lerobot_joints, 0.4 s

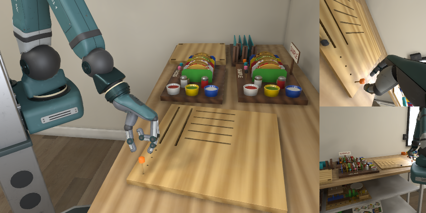R joints 72 7 143 -12 -35, 183 -398 93, -27 -26 -93, 71 -71 -1, 15, tips 15 25 125, 16 68 126, 6 43 74. Torso joints 618. Base. Camera -63 -893 495, 47 75 -46, 83 -55 -6
{"j1.pos": 71.9, "j2.pos": 7.4, "j3.pos": 143.1, "j4.pos": -12.1, "j5.pos": -34.6, "grip.pos": 16, "thumb_x.pos": 15.1, "thumb_y.pos": 25.3, "thumb_z.pos": 124.5, "index_x.pos": 15.6, "index_y.pos": 67.9, "index_z.pos": 125.6, "middle_x.pos": 6.3, "middle_y.pos": 43.4, "middle_z.pos": 74.4, "t1.pos": 617.8, "forward.pos": 0.0, "left.pos": 0.0, "turn_left.pos": 0.0}

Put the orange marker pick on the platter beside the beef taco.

{"j1.pos": 72.5, "j2.pos": 7.8, "j3.pos": 142.8, "j4.pos": -12.6, "j5.pos": -35.1, "grip.pos": 16, "thumb_x.pos": 15.2, "thumb_y.pos": 25.4, "thumb_z.pos": 124.5, "index_x.pos": 15.6, "index_y.pos": 67.9, "index_z.pos": 125.6, "middle_x.pos": 6.1, "middle_y.pos": 44.0, "middle_z.pos": 74.0, "t1.pos": 617.8, "forward.pos": 0.0, "left.pos": 0.0, "turn_left.pos": 0.0}
